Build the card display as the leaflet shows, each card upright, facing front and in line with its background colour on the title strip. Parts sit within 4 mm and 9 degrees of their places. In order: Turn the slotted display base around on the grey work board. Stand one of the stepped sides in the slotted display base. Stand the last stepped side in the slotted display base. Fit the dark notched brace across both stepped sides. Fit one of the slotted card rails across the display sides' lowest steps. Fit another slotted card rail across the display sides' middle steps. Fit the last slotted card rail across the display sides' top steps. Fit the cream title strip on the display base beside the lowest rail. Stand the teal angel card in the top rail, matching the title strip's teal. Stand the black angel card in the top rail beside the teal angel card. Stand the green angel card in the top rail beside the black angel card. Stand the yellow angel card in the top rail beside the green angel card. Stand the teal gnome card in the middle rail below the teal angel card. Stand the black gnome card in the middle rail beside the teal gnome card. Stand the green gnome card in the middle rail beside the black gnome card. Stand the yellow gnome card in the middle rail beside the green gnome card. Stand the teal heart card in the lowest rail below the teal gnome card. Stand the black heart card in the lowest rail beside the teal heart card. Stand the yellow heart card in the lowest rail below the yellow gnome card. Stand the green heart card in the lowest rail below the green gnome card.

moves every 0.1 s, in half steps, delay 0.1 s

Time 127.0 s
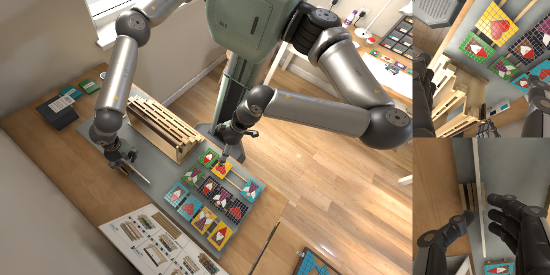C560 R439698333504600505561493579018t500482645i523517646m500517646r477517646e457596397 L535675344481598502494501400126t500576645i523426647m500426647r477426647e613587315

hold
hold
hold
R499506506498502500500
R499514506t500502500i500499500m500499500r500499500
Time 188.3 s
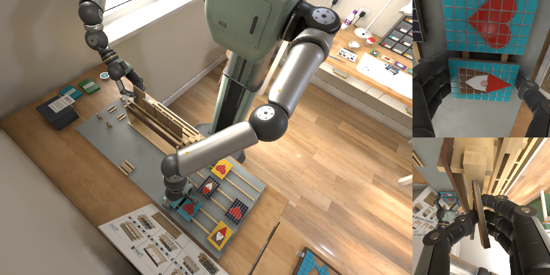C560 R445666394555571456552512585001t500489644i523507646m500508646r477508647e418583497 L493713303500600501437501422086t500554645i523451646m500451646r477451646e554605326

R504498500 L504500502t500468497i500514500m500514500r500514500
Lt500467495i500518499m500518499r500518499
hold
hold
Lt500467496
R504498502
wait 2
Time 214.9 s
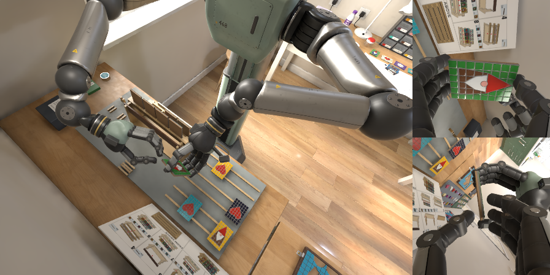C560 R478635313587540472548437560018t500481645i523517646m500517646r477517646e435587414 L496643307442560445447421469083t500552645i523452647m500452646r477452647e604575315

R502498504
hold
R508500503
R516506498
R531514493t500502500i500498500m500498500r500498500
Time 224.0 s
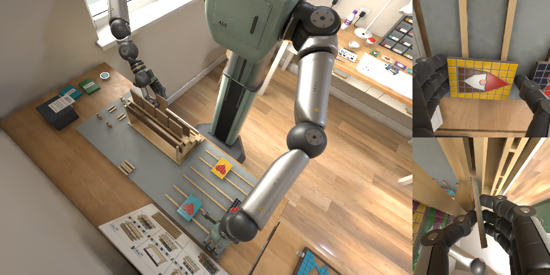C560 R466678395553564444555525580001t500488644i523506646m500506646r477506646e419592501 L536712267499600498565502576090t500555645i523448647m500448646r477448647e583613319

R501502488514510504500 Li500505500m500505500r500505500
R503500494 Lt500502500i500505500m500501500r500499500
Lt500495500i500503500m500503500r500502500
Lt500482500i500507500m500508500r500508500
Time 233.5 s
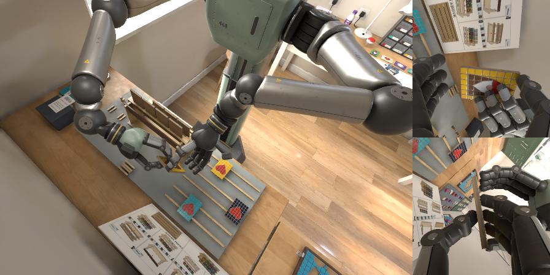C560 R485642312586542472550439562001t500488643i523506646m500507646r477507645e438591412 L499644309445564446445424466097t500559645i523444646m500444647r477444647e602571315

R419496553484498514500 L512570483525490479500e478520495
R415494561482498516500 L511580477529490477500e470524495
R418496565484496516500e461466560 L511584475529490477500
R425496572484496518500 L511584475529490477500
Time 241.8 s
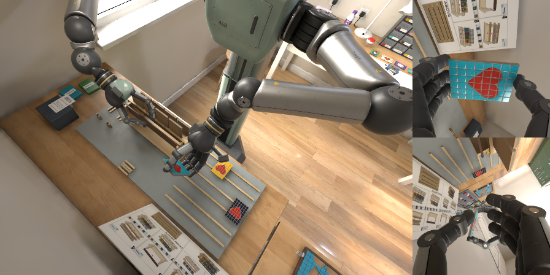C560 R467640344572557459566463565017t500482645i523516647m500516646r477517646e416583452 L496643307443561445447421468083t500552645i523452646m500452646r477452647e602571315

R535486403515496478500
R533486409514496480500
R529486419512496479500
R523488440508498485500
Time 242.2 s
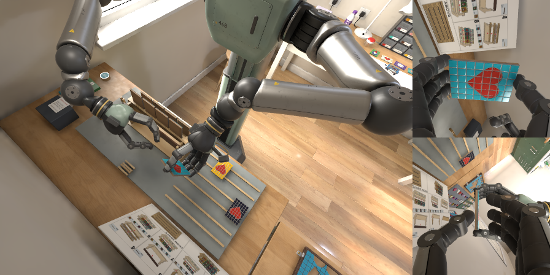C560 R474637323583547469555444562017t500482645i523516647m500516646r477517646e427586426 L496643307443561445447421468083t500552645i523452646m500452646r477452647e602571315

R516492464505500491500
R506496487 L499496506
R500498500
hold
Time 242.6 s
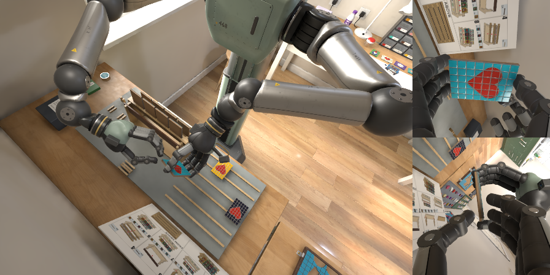C560 R478635313587541472549437560017t500482645i523516647m500516646r477517646e436587414 L496643306443561445447421468083t500552645i523452646m500452646r477452647e602571315

R500498504
hold
hold
L500498504
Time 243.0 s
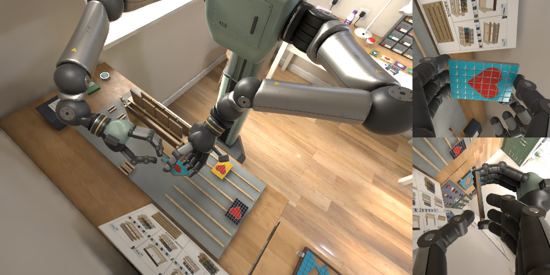C560 R478635313587541472549437560017t500482645i523516647m500516646r477517646e436587414 L496643307443561445447421468083t500552645i523452646m500452646r477452647e602571315

R499498506
L500496504498500500500
L500496504
L500498504
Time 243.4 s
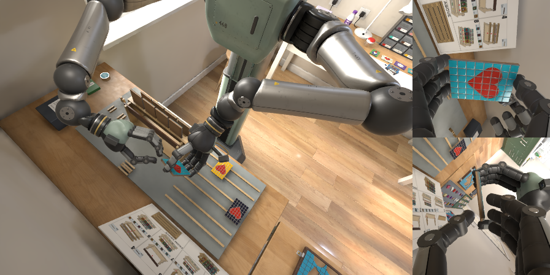C560 R478635313587541472549437560017t500482645i523516647m500516646r477517646e435587414 L496643307443560445447421469083t500552645i523452646m500452646r477452647e602571315

hold
R508502503
R518506500
R531512493t500501500
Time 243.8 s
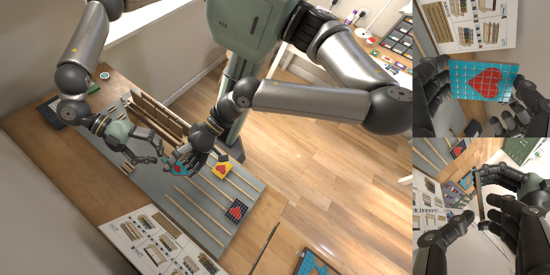C560 R479636313587541472549437560017t500482645i523516647m500516646r477517646e436588414 L496643307443560445447421469083t500552645i523452646m500452646r477452647e602571315

R544518487t500505498i500498499m500498499r500498499
R548520485t500502500i500499500m500499500r500499500
R537516490t500503499i500498500r500499500
R525508497t500508497i500496499m500496499r500496499
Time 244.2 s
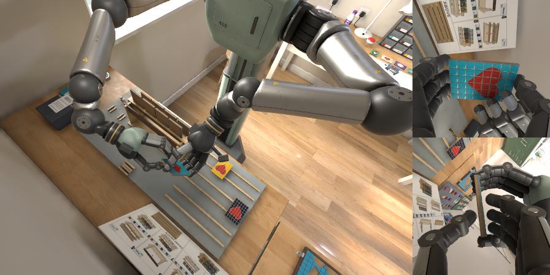C560 R487640310587541472549437560013t500484644i523515646m500515646r477516646e438591411 L496643307443560445447421469083t500552645i523452646m500452646r477452647e602571315

R512504501t500502500i500498500m500498500r500498500
Rt500503501i500496500m500496500r500496500
R502498504500500498500t500496502i500497501m500497501r500497501
Ri500496501m500497501r500496501
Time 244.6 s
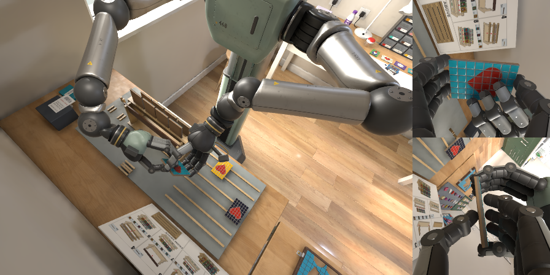C560 R489641309587541472549437560008t500487644i523512646m500512646r477513646e440592410 L496643307443560445447421469083t500552645i523452646m500452646r477452647e602571315

Ri500495500m500496500r500496500
R502498504i500494500m500495500r500495500 L500498504t500483500i500509500m500509500r500509500
R499498506t500499500i500498500m500495500r500494500 L499498506t500499500i500500501m500500501r500500501
R497500508t500504499i500498499m500499500r500499500 L497498508t500501500i500499500m500499500r500499500
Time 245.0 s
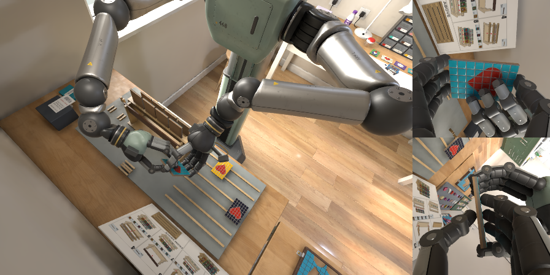C560 R490641309587540472549436560006t500484645i523507647m500508647r477508647e440592410 L496643307443560445447421469083t500553645i523452646m500451646r477451647e602571315

Rt500514494i500493496m500495497r500494497
R500498504t500524488i500488494m500490494r500489494 Lt500501500i500500499m500500499r500500499
Rt500526486i500486493m500487493r500486493 Li500499500m500499500r500499500
R499498506i500486493r500486493 L506494505t500504500i500495500m500495500r500495500
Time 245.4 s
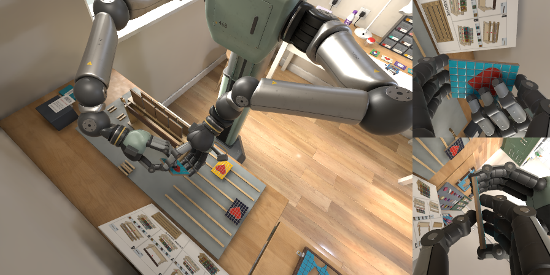C560 R489641309587540472549436560002t500487644i523506646m500506646r477507646e439592410 L495643307443560445447421469087t500555645i523450646m500450646r477450646e601571315

R495502509498500502500i500485493m500487494 L511490509t500505500i500494500m500494500r500494500
R500506520495500506500 L520496504504498496500t500504500i500496500m500496500r500496500
R514512538491498509500 L531508493509496493500t500501500
R532514558484498514500e456502551 L539528474513496489500t500499500
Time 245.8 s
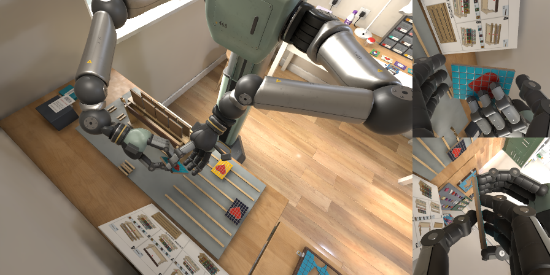C560 R489643312586542471550439561001t500488644i523506646m500506646r477507646e437592412 L499643307444563446446423467096t500559645i523445646m500445646r477445647e603571315

R548516574479498522500e449496563 L547550455520494484500
R555514585475496525500 L550562447522492482500
R552514591473496525500 L554570448524492483500e518516500
R544516592473496525500 L558572452524490481500
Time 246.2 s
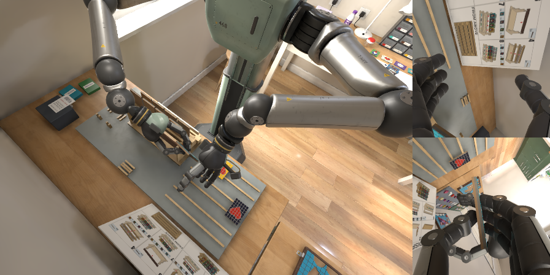C560 R499647328579551465558460571001t500488644i523506646m500506646r477507646e427592426 L509655297455576453440435453095t500557645i523445646m500445646r477444647e611574316

R535518595475494527500 L561574457524490481500
R525518598475494527500 L564574465526492481500
R517516601475496527500 L568574472527492479500
R511522600475496525500 L571574480525490479500
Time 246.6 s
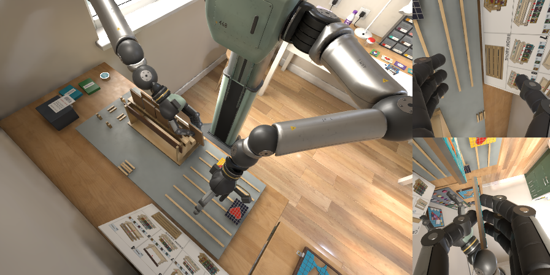C560 R506652348568558456561487578001t500488644i523506646m500506646r477507646e420591441 L523672288470589467435455438095t500557645i523445646m500445646r477444647e614578316

R501530593475494523500e482508570 L570574488524490481500
R494546584479496522500e486516565 L571574494524490481500e487520494
R490564573482496520500e493530560 L575572499524492481500e482520496
R486578565484496516500e497542558 L574568504524492483500e484524496
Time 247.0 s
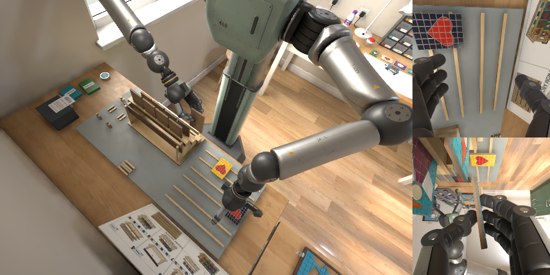C560 R506660367558562447559512580001t500488644i523506646m500506646r477507646e415593457 L539689285486598483435478427095t500557645i523445646m500445646r477444647e613583315

R485588563486498515500e504550557 L575568513522492482500
R486586555486498513500e506546551 L563556515518494484500
R487578543489498511500 L547542513514494487500
R489564527493498507500 L531526510509496493500
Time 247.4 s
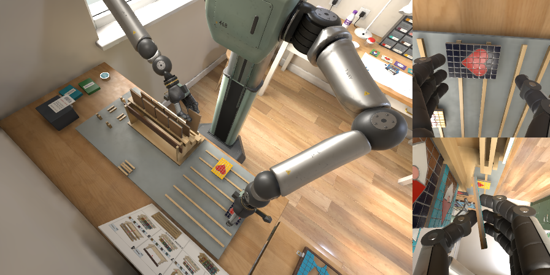C560 R502679378553562442556527579001t500488644i523506646m500506646r477507646e416603470 L554703287499600499437498422095t500557645i523445646m500445646r477444647e611588315

R495546511496500504500
R500526502498500502500
L500498502500500500500
hold
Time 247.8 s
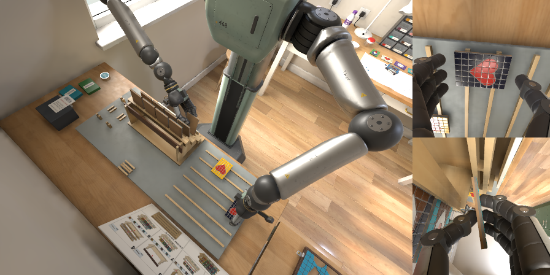C560 R501688380551562440554530578001t500488644i523506646m500506646r477507646e417609473 L557705288500600501438501421095t500557645i523445646m500445646r477444647e610589315

hold
hold
R502502504498500496500 L500504502
R503508506497498492500 L500512500
R503510506 L502522500
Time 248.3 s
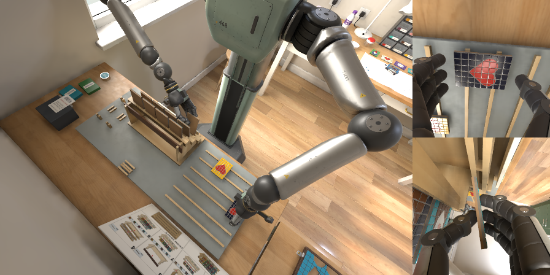C560 R501689381553560440555530578001t500488644i523506646m500506646r477507646e417609473 L556706288501600501438501421095t500557645i523445646m500445646r477444647e610590315

R502508504 L500528500
R501506508 L502524502
R501502512502498498500 L502514502498500500500t500498500i500502500m500502500r500502500
R500500504512498497500 L502506502t500495500i500506500m500505500r500505500
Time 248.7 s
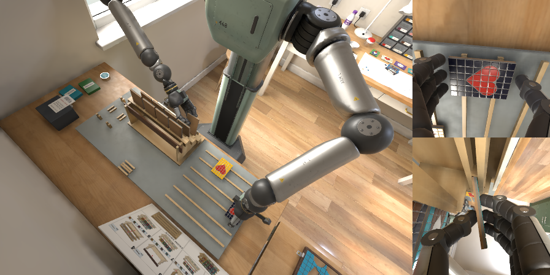C560 R502691382554559440555529579001t500488644i523506646m500506646r477507646e418610474 L557712288501600501438501421095t500557645i523445646m500445646r477444647e608593315

R499500494524498499500 L500502504t500495500m500505500
R499502488522504501500 L500502502t500496500i500506500m500506500r500505500
R499502488514510502500 Lt500497500i500506500m500506500r500505500
Lt500501500i500501500m500501500r500501500
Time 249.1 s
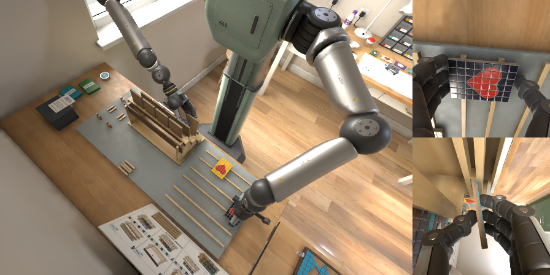C560 R501691380554566448556517581001t500488644i523505646m500506646r477507646e417608468 L556713288501600501438501421086t500554645i523450646m500449646r477449646e608594315

Lt500490501i500506501m500505501r500505501
R500500502 Lt500477499i500511500m500511500r500510500
Lt500467497i500516500m500516500r500515500
Lt500469497
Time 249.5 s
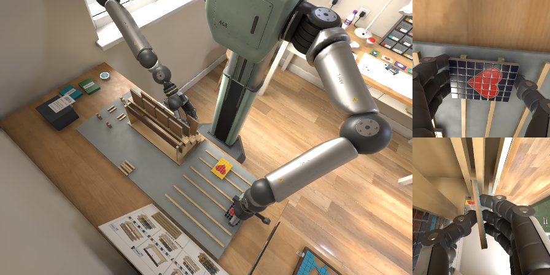C560 R501691380553567448558516580001t500488644i523505646m500506646r477507646e417608467 L556713288501600501438501421083t500552645i523451647m500451647r477451647e608594315

Lt500467496i500519499m500518499r500518499
R502500502500504502500t500519491i500489495m500490496r500489495 L502496502
R500506498498514502500t500507498i500496499m500497499r500496499 L500488504
R499510494496524500500t500499500i500501500m500501500r500501500 L493474505498502502500
R496504496496524502500e505518507 L481456508493504505500
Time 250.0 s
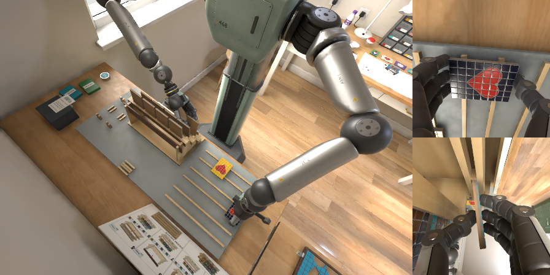C560 R501692379550567445561517577002t500487644i523506646m500507646r477507646e417609467 L556712288501600501438501421083t500552645i523452647m500452647r477451647e608593315

R496498498498520504500t500500499i500501500m500501500r500501500 L468438512487504511500
R496498496497518506500t500500499m500501500r500501500 L451428521482506514500
R496496496497518506500 L439424523478508518500
R498494500495514506500t500497499i500503499m500504500r500504500 L433424524476508519500
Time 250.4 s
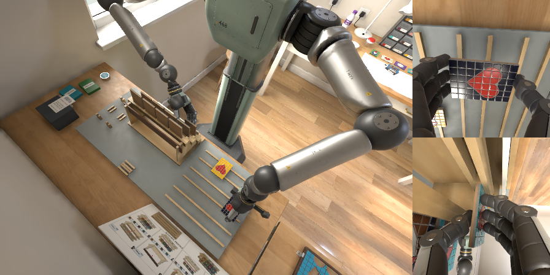C560 R500693378539567437572520566007t500484645i523508647m500508646r477509647e418613469 L549700290493599492436490424083t500552645i523452647m500452647r477451647e614588316

R498494504493510505500t500495500i500508499m500507500r500507500 L431424526476508519500e504474500
R493488509496506504500t500494500i500509499r500507500 L429424526476510519500
R488480515t500497500i500507500 L431424526476510519500
R482462516t500500501i500502500 L431424526476508519500
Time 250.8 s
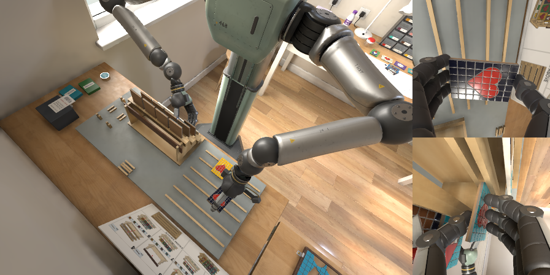C560 R499691378532566432577524559016t500480644i523514646m500514646r477514647e419615471 L534684295478594475434467432083t500552645i523452647m500452647r477451647e616582316

R480444516500500498500m500501500 L433424526476508519500
R483424508500500496500t500503500m500501500e485442522 L433426526476510519500
R488408497503498494500t500502500 L431424526474510519500
R490406479507498493500 L433426524476508519500e466476496
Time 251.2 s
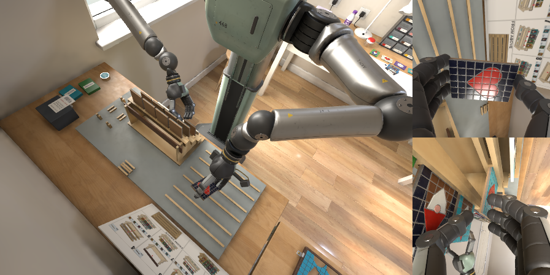C560 R495679380532566432577523559018t500480645i523517646m500516646r477516647e417606478 L518667301463584460437446445083t500552645i523452647m500452647r477451647e614578316

R488408464509498489500 L433428522476508519500
R486412446512496481500 L435430521476508519500
R483418434515494478500 L441436521478508518500
R483432424517494476500e499454441 L458450517484506512500
